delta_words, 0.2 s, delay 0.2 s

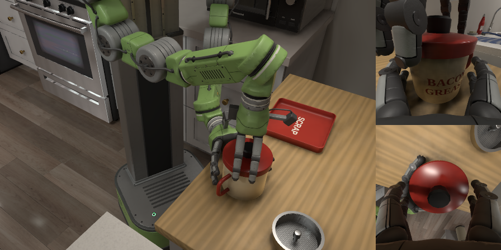R 143 551 560, 0 100 0, -21 0 -98, 126, tips 18 -74 147, 18 74 147, -18 74 147, -18 -74 147. L 140 613 568, 31 5 -95, -95 0 -31, 126, tips 18 74 147, 18 -74 147, -18 -74 147, -18 74 147. Base. Camera 662, 0 64 77, 100 0 0

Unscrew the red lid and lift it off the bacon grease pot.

R right 1 down 1 near 1 tipaway 0 close 4t500505500i500495500m500495500r500505500 L right 2 near 2 tipaway 0 close 4t500495500i500505500m500505500r500495500 B500500500
